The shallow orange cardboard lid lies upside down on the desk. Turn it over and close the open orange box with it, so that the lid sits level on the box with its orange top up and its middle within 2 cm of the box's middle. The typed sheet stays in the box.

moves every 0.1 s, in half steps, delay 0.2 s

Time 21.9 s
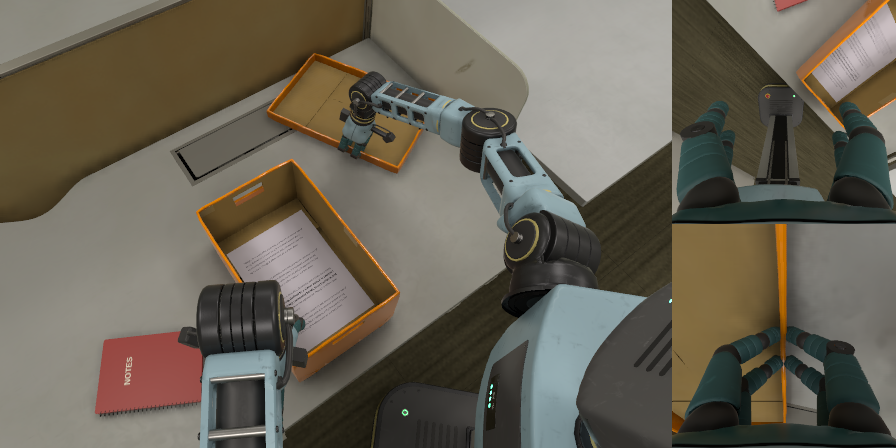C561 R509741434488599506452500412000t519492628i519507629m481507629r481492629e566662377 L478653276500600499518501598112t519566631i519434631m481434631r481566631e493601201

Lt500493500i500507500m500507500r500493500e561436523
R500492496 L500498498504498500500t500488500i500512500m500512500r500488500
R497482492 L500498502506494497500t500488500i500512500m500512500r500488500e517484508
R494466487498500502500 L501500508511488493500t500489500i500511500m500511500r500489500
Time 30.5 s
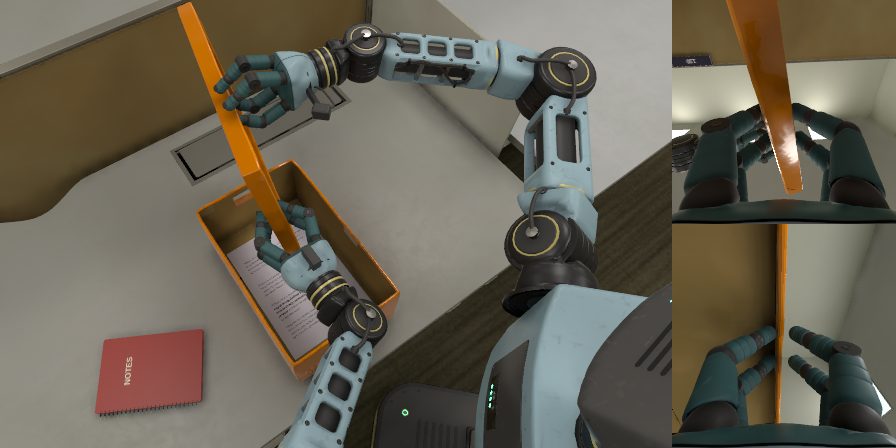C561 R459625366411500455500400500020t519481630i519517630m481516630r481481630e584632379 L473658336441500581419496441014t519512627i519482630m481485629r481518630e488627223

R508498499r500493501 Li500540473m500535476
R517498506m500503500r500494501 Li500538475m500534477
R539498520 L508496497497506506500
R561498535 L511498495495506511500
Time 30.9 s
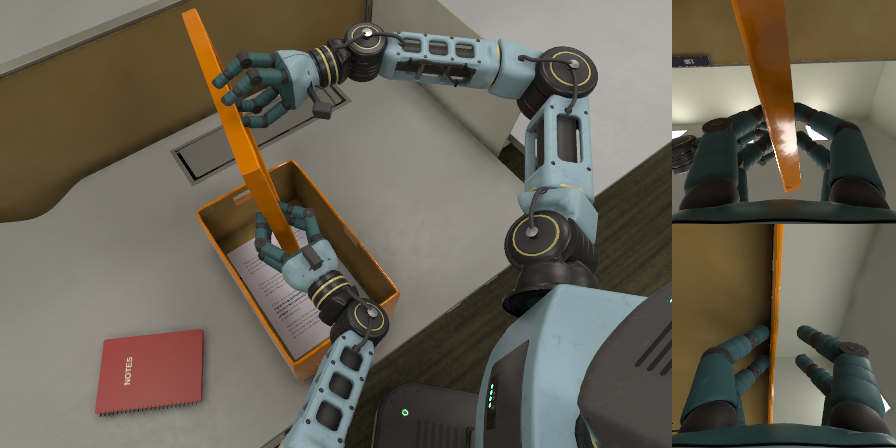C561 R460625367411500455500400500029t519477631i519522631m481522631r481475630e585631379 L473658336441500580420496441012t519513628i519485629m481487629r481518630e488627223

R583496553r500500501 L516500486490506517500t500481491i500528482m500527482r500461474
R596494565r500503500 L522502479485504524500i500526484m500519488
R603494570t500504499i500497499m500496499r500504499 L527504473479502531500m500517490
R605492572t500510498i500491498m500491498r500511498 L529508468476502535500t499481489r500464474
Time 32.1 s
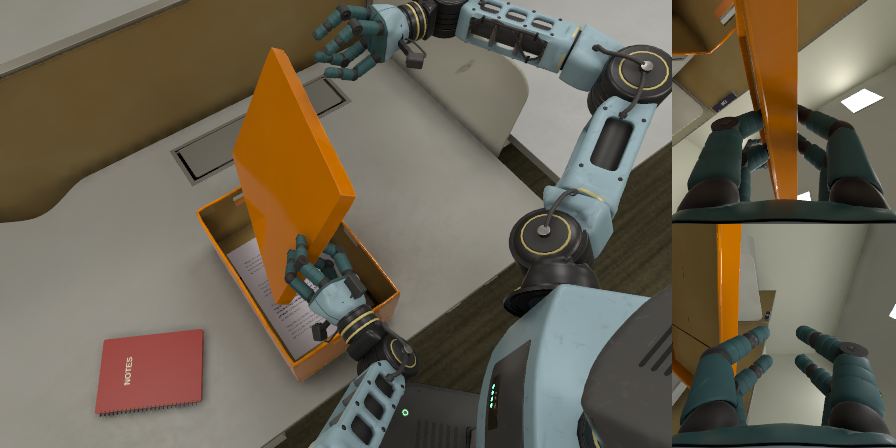C561 R494624391411500455500400500027t519477631i519521631m481521631r481478631e605623370 L485663324443498582435440453000t518509628i519494626m481498623r481511629e492616225

L530536466470498536500e494520503
L530538466470496534500e490528499
R502498498 L530540466468496534500t501480487m500515494e488538497
L530544466468496534500i500528480m500514495e485544494
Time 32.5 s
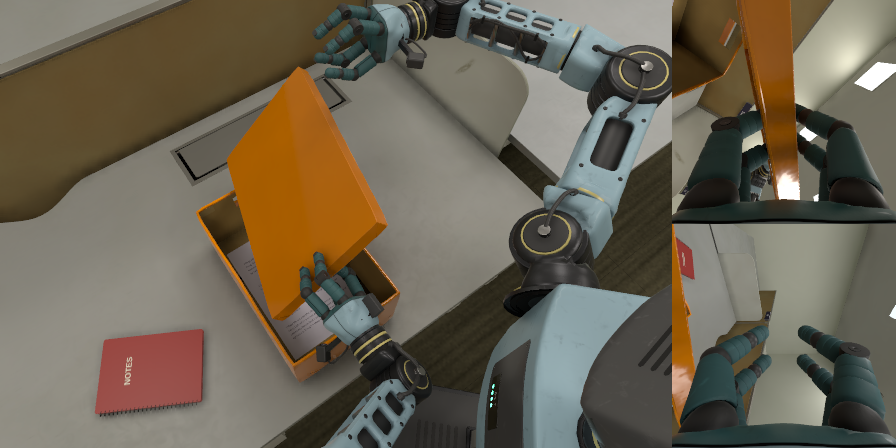C561 R494624391411500454500400500029t519477631i519522631m481523631r481477631e605623370 L491670318444496583454418465000t518509629i519493627m481498623r481511628e491621225

L528546464466496534500m500513496e485546492
L528548464466496532500e489546495
L528548464466494532500e494544501
L528548466468494532500e494542501
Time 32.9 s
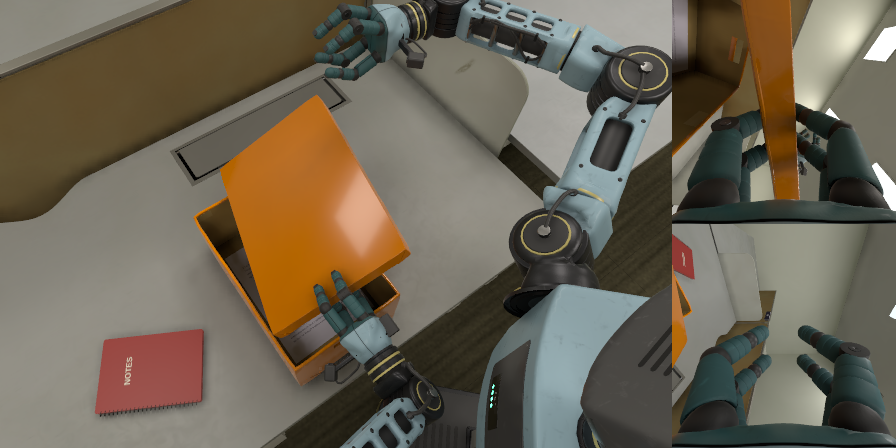C561 R494624391411500454500400500029t519477631i519522631m481523631r481477631e605623370 L496676314445495583473407477000t519509628i519493627m481498623r481511628e489627225

L527546469469494528500e496542500
L521540473472494521500t500479487m500517492e496538496
L516528480478494515500e498532496
L511518487485494506500e495524493
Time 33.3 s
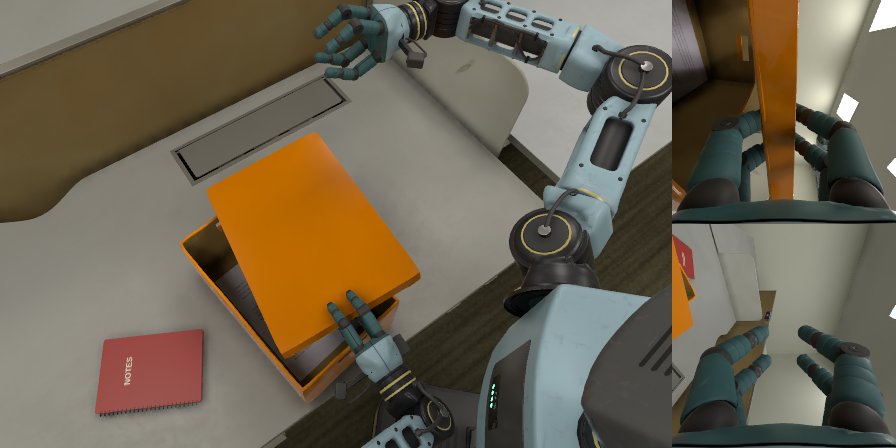C561 R494624391411500454500400500029t519477631i519522631m481523631r481477631e605623370 L501685308445496583497400493000t518510628i519493627m481495626r481510627e487637225

L505510491490494499500i500527481m500519490r500466474e497516492
hold
L500502496
hold
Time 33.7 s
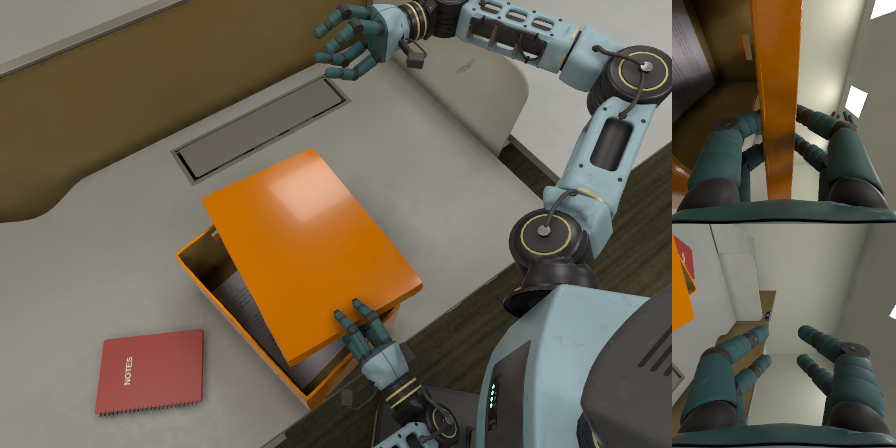C561 R494624391411500455500400500029t519477631i519522631m481523631r481477631e605623370 L502687306444496583503400497000t518510628i519493627m481495626r481509627e487640224

hold
hold
hold
R500498496
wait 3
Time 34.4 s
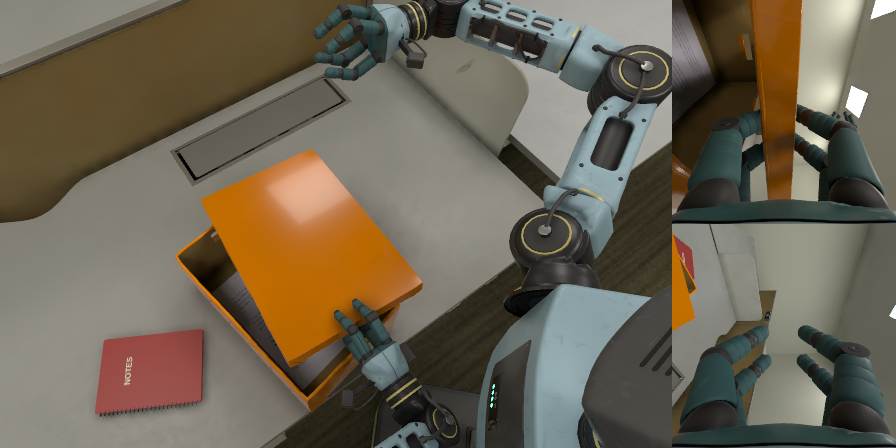C561 R494624391411500455500400500029t519477631i519522631m481523631r481477631e605623370 L503687306444496583503400498000t518510628i519494627m481494626r481509627e487641224

L498498498497496494500e497504494
L498494500502496498500e495514489
L496486502508496501500e494528485
L495478505513496507500e496536484
L495474505519498510500e496540482
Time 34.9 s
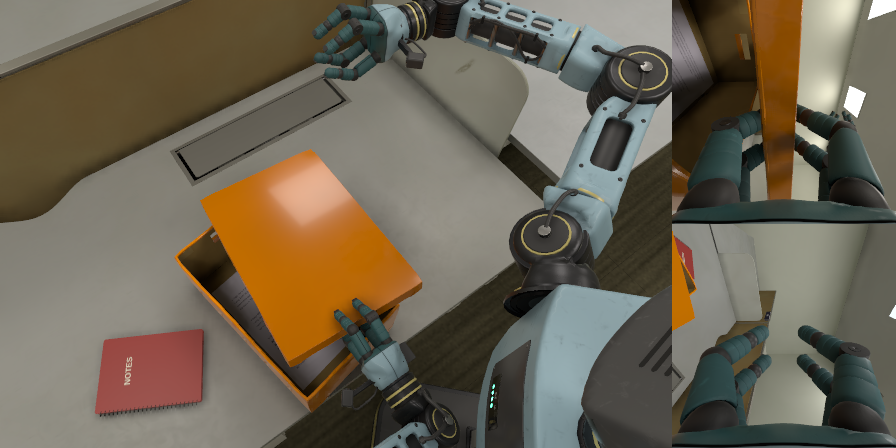C561 R494624391411500455500400500029t519477631i519522631m481523631r481477631e605623370 L502687307444494583504400496000t518509628i519494626m481494626r481509627e487641224

R502498498 L495470505522498514500i500525483m500521489e498544482
L495470507526500517500e500544486
L495468507526498517500e503542490
L494472501524496517500e505540493
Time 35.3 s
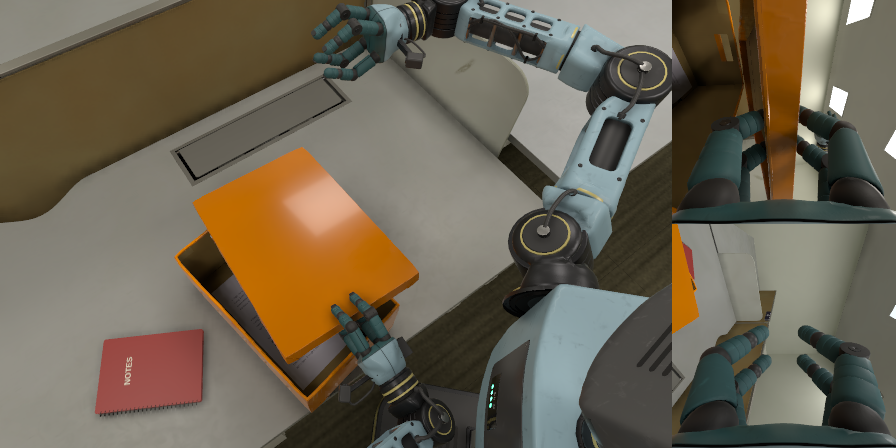C561 R494624391411500455500400500029t519477631i519522631m481523631r481477631e605623370 L501681308444479580512402483000t518509627i519494626m481494627r481509628e486650220

L495478495520492514500e507540495
L494486485515486510500r500467472e507542491
L493492477511480505500e511550487
L493496471508476503500e512556482
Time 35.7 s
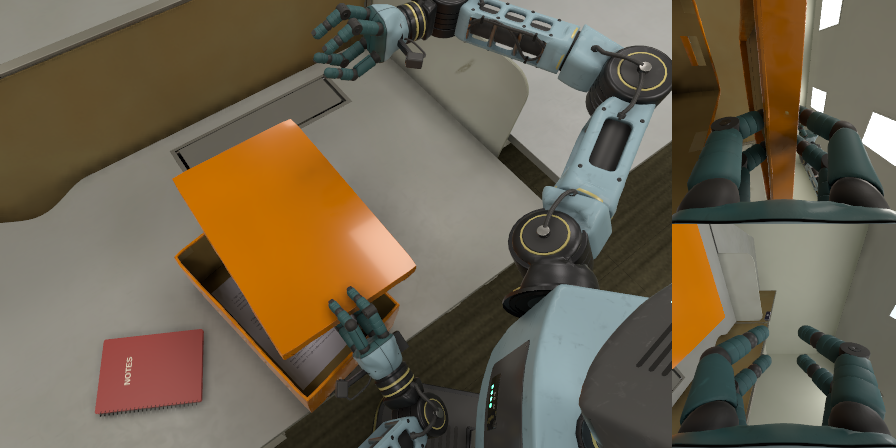C561 R494624391411500455500400500029t519477631i519522631m481523631r481477631e605623370 L500677308444466576520406473000t518509627i519494626m481494627r481509628e487655219

L493498471506476501500e514556480
L495498472506480503500e514548484
L495498478506484503500e513538488
L498498486504490502500e511528491
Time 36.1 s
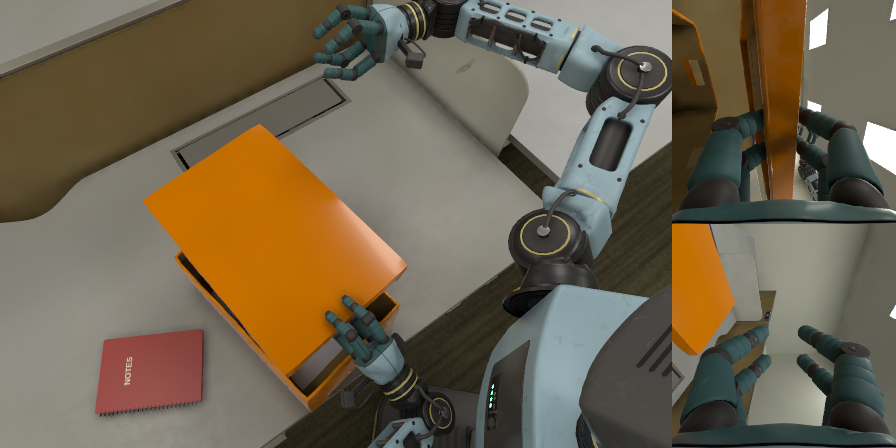C561 R494624391411500454500400500029t519477631i519522631m481523631r481477631e605623370 L498677304434463566525407473000t518509627i519494626m481494627r481509628e488664215

L499498492502494502500e509522493
hold
Lt501479487i499525484m499521489
hold
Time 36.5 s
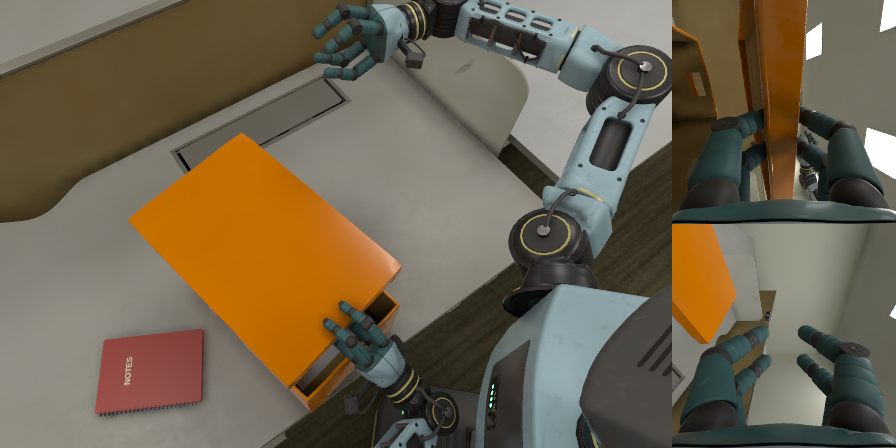C561 R494624391411500454500400500029t519477631i519522631m481523631r481477631e605623370 L497676301431462561527408473000t518509627i519494626m481494627r481509628e490670213

hold
hold
Re502520504
Re503536508 Lm499521489r499466471
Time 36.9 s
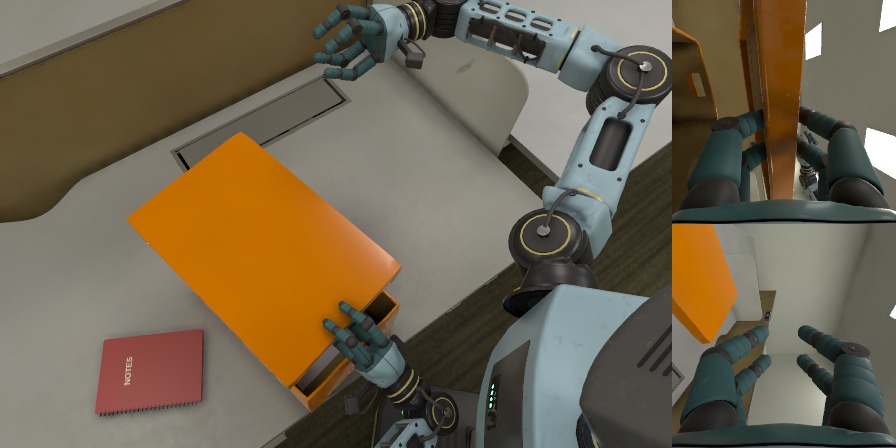C561 R494624391411500454500400500029t519477631i519522631m481523631r481477631e605623370 L497676302431462561527408473000t519509627i519494626m481494627r481509628e490670213

Re501544510
R500502496502500498500t500490500i500510500m500510500r500490500e499536508 L502500498
R493508493503498494500t500480500i500521500m500520500r500480500e493520507 L504504496500500500500e505512495
R482518488509498489500 L505508495498500498500e507518489
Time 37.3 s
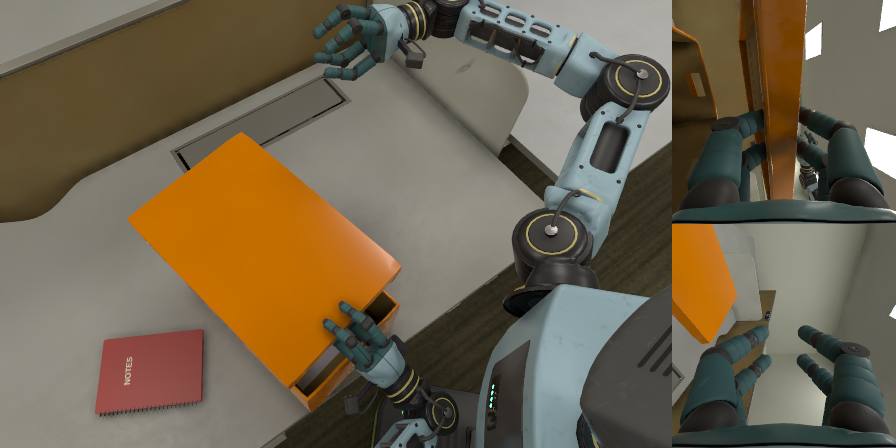C561 R494624391411500455500400500030t519477631i519523631m481523631r481477631e605628371 L497676302431462561527408473000t519509627i519494626m481494627r481509628e490670212

R468532482516496480500 L507516493495500495500e510524485
R455546475523494471500i500505500 L507522491495502493500i499524484e508522485
R446554472526494465500 L509528491493502491500e507518487
R444556472526494463500 L509528491491502491500
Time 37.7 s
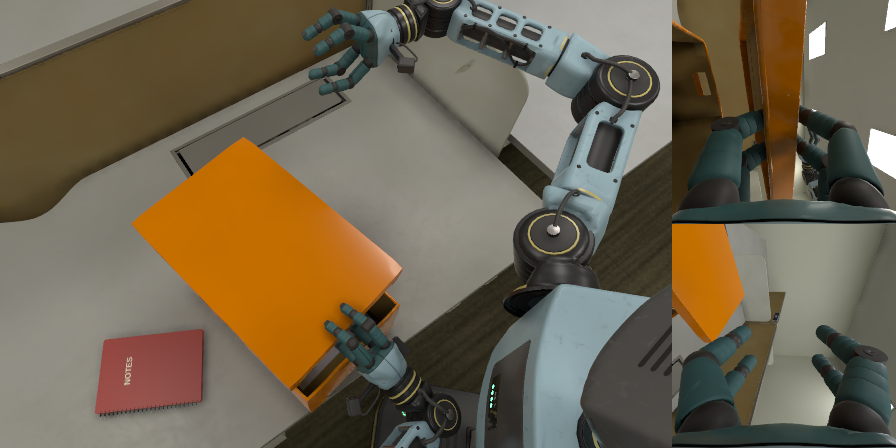C561 R490629389412510453492401493068t519458631i519542631m481541631r481459631e603629372 L498679301430465562525406475000t519509627i519494626m481494627r481508628e491673211

R442558471528494462500r500499500 L509528493491502491500
R442558469528492462500 L509526493491502491500
R442558469528492462500 L507524493493502493500
R442558469528492464500 L507520493495502495500
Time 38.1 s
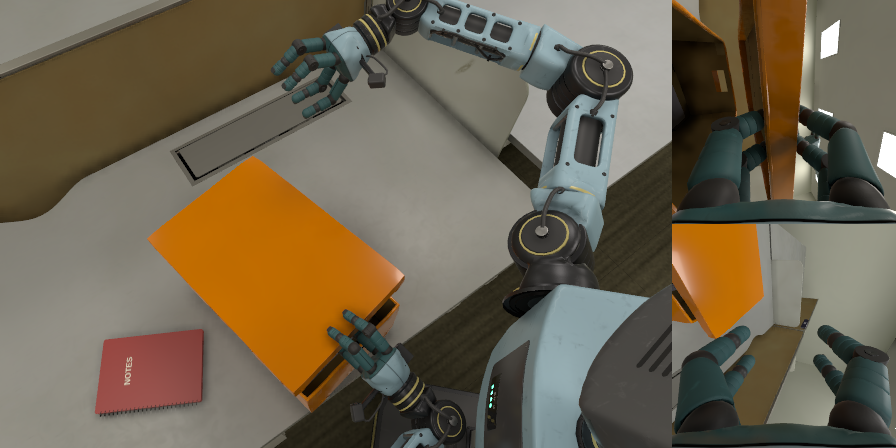C561 R479640384420537453470407477069t519457631i519543631m481543631r481457631e594628376 L499684300429473565519404481000t519509627i519494626m481494627r481509628e492675208

R442558471528494464500 L507516493496500496500t500479487i499524485r500466470
R442560473528496464500 L507512493498500496500
R442560473528496462500e373584499 L509510491498500496500
R440560471530496462500e372560487 L509508489498500496500
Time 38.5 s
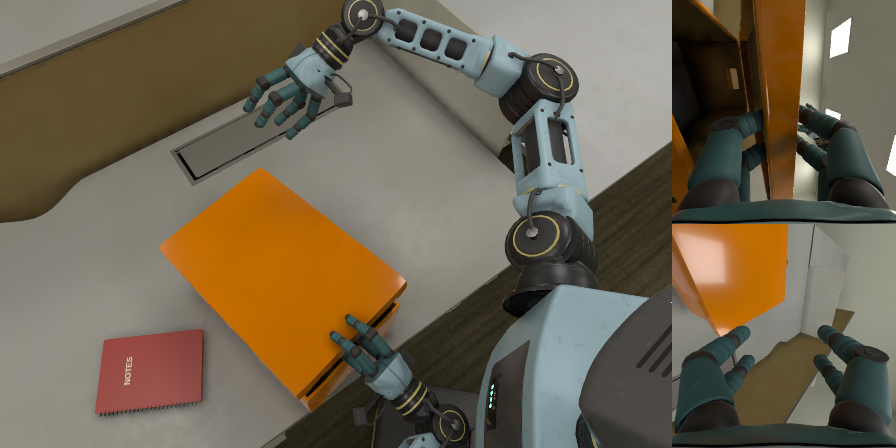C561 R469651379434562457453421460070t519457631i519543631m481543631r481457631e579636380 L500688299428479566515402485000t519509627i519494626m481494627r481508628e493677207

R438558467530494462500e374536477 L509504489493500495500
R437558465530492464500e380514470 L507502491491500491500
R439556465530492464500 L505498493486500487500
R440558467530492464500 L505496495486500486500
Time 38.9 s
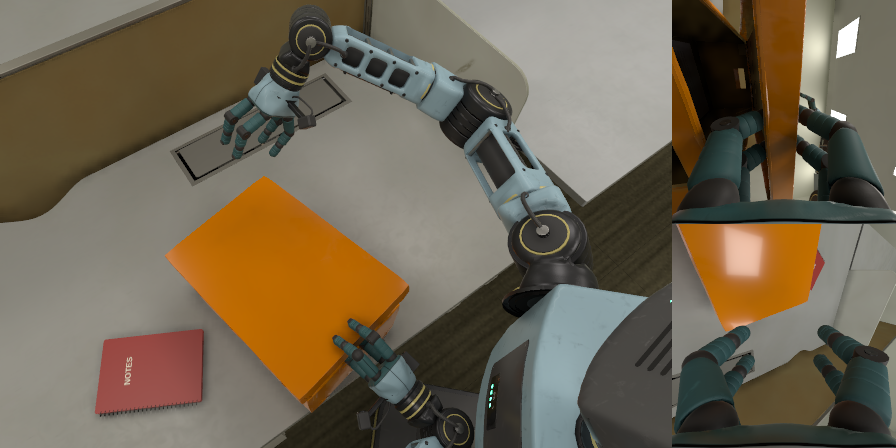C561 R458663375452581467438442447070t519457631i519543631m481543631r481457631e557648379 L502690298427484567511401488000t519509627i519494626m481494627r481508628e493677206

R440558467530492464500 L504496498488500487500
R440560467532492462500 L502498498493500491500
R439560465532492462500
R442558467530492464500
